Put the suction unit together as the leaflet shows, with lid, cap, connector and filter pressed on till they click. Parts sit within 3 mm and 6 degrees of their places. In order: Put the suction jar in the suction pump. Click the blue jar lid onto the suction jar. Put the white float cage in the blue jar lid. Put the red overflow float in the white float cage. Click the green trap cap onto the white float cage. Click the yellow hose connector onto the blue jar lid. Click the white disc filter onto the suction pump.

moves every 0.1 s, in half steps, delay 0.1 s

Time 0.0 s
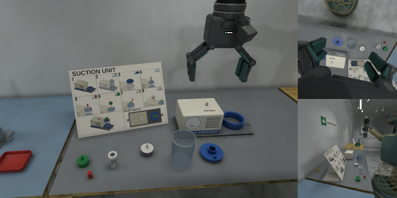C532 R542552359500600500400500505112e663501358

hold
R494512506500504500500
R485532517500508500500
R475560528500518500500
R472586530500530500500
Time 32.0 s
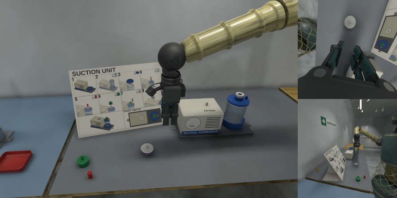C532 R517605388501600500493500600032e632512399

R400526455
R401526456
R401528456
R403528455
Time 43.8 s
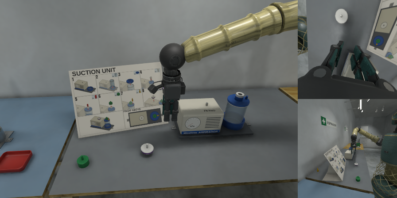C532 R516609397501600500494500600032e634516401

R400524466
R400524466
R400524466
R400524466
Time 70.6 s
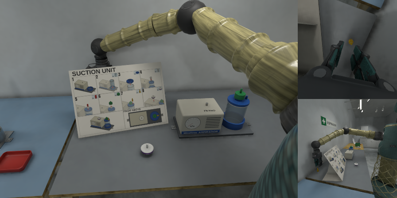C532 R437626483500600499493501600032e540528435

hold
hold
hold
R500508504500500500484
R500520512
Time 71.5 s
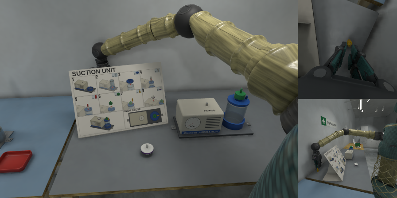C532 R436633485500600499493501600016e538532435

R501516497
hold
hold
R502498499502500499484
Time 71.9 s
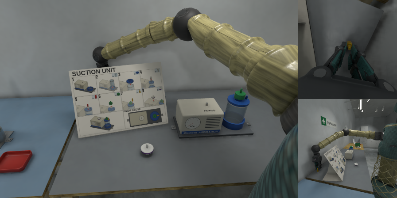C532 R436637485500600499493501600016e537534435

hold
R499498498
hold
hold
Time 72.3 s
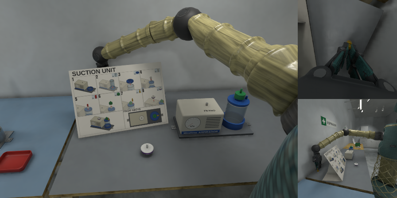C532 R436637485500600500493500600007e537533435

hold
R499480498
R496458498
R483434492500498500500
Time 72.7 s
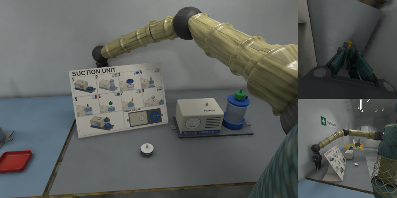C532 R436634485500600500493500600007e537533435

R469422482500494500500
R458408472500492500500
R458402467500490500500
R465394463500486500500
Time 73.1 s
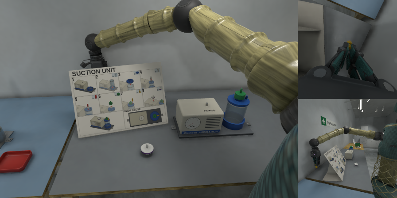C532 R430617480500600500488500599007e536526434

R474394459500486500500e499446487
R482394457500486500500e504444488
R490394454500484500500
R499396451499482498500
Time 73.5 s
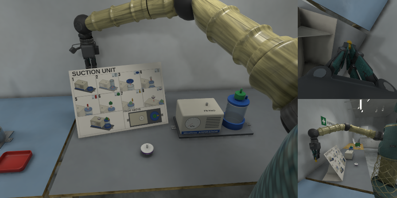C532 R425595472500600501478499597007e536515431

R507398448497482499500
R512400445497482499500
R520402442499482498500
R528406440499480498500
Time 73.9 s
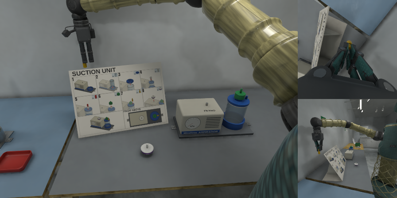C532 R427573461500600500465500594007e542504430

R536410437500480500500
R544416434500482500500
R550424430499482498500
R554434425497480499500
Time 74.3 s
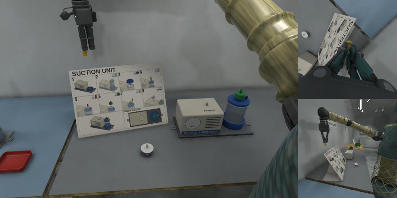C532 R435554448499600501452499588007e554496430

R561444421497482499500
R568462417498482497500
R571482414498482497500
R570510416497484499500
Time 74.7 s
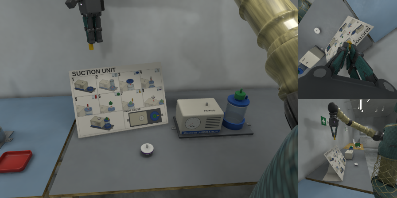C532 R449544431500600501440499580007e568492430

R566536418497486499500
R560562426499486498500
R549580436499488498500
R537594446496490498500
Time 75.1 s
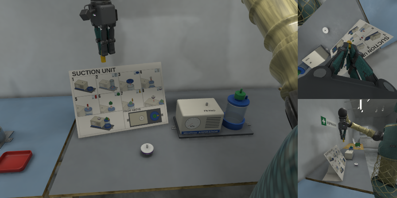C532 R463553415499600501432499573007e581497433

R526598455497492499500
R519584467
R512558478
R504528488
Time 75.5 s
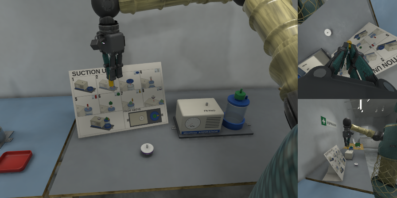C532 R468571407500600500429500570007e585504436

R501510494
R499500498
hold
hold
hold
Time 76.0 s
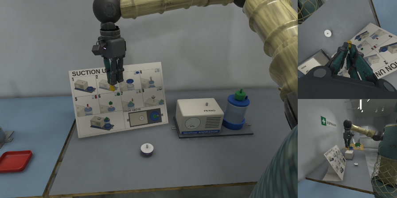C532 R468574406500600500429500570007e585505436

B500500497
B498500489
B497500477
R504498500 B495500464
B493500453
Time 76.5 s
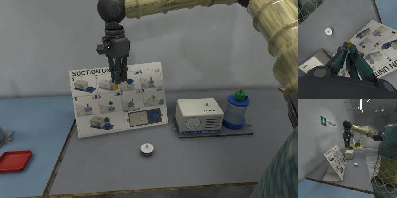C532 R474574409500600500431500572007e591505435

R504498500 B492500443
B491501435
R502498499 B489501428
B488501424
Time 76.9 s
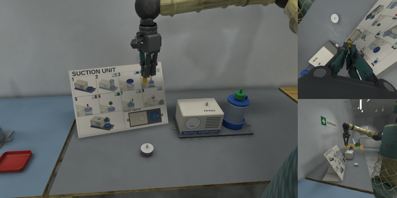C532 R504574422500600500444500583007e624506428

B489501422
R501498497 B489501422
R499500498 B489501424
B489501428
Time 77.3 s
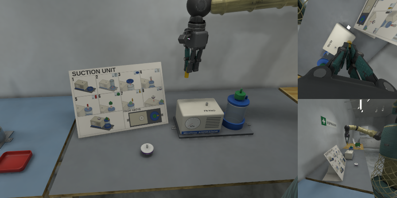C532 R548574431500600500464500593007e667506410

B490501434
B491501442
B493500452
R496500500 B494500463
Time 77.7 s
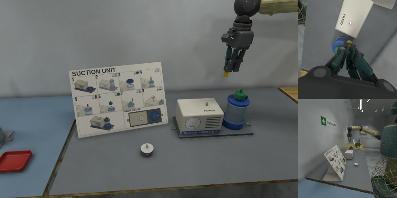C532 R587574430499600500483500599007e700506386

R494500502 B496500474
B498500486
R494500499
R496500500
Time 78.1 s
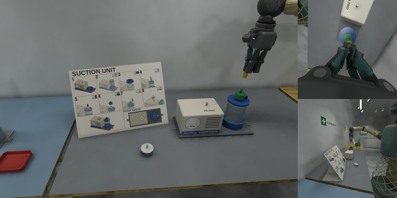C532 R603574428499600500492500600007e711506375

hold
R499498498
hold
hold
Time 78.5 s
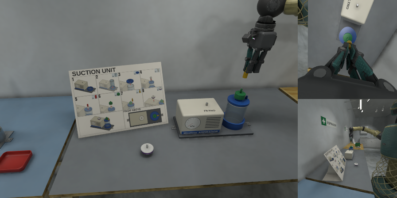C532 R603574428500600500492500600007e711505375

hold
hold
R502502499
R518512498
R537528498
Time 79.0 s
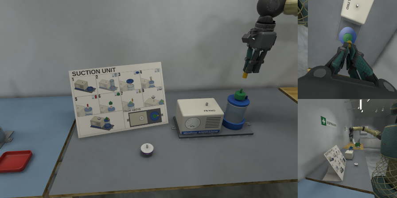C532 R603574428500600500492500600007e711505375

R550552497
R553572497500502500500
R538570497
R521552496
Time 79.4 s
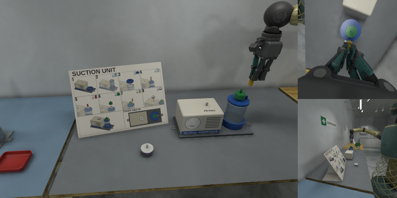C532 R612584428499600500492500600007e718514371

R508528497
hold
hold
hold
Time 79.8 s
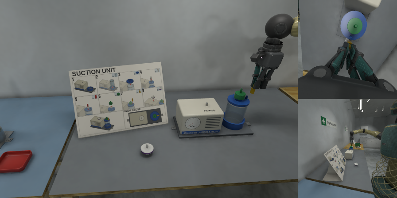C532 R615592428500600500492500600007e721518370

R484502501
R472506501
R475514502
R486518500
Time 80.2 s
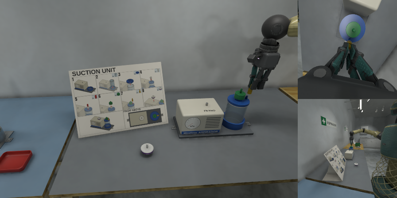C532 R613592428500600500492500600007e718516372

R496514498
hold
hold
hold
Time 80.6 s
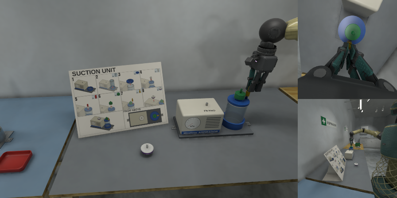C532 R611595428500600500492500600007e717515373

hold
R500500500
R501502502
R500506500
R500512500
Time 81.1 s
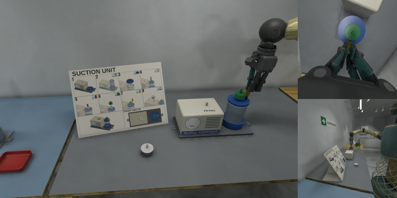C532 R611595428500600500492500600007e717516373

R500520500
R499524498
R499528498
R499528498
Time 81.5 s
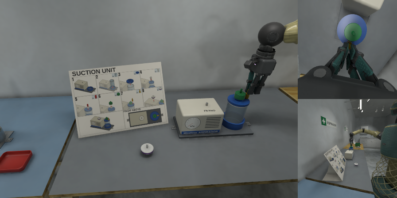C532 R611599428500600500492500600007e716516374

R502538499
R502546499
R502548499
R502544499
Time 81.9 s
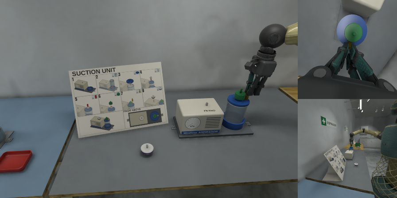C532 R611600428497600501492499600007e717518373

R502532499
R500518500
R500502500
R500490500
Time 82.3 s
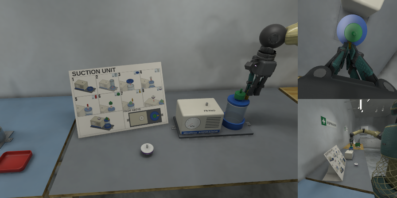C532 R611600428497600501492499600007e717518373

R499488498
hold
hold
hold
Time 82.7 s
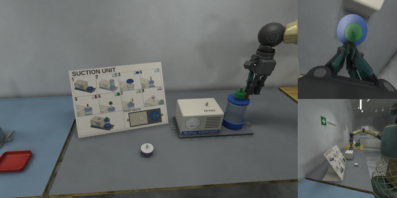C532 R611599428500600500492500600007e716516374

R501502497500504500500
R498506494500510500510
R498504494499508498509
hold
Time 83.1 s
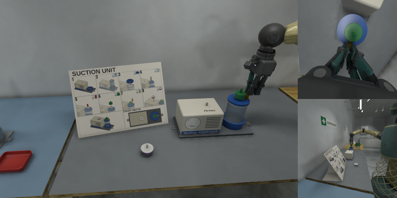C532 R611599428499600500495500600008e717516374

R497500499
R499498498
R500480500
R497460499
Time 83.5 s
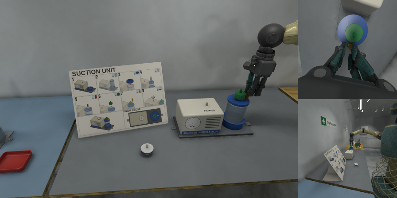C532 R611600427500600500497500600016e716516374

R487442494
R471436488e488476503
R441448478502498499500e465464520
R413466468500498500516
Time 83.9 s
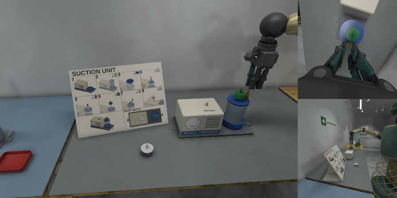C532 R608589426500600500497500600016e716512373

R396484459500498500500
R393498459
R393508459
R396516459498498501500
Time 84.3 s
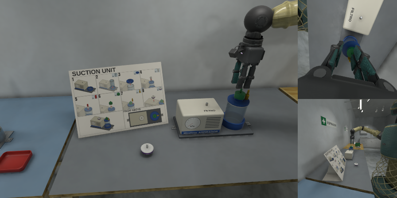C532 R588584418501600501496499600032e700501382

R396520459
R397524461501498502500
R397528461501498502500
R399532460e397490539
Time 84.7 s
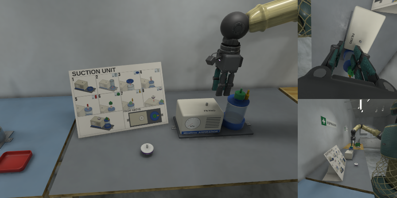C532 R566589409501600500495500600032e679492391

R400534462499498503500e396498538
R401538463e393500533
R401542463501498502500e388502529
R401546463
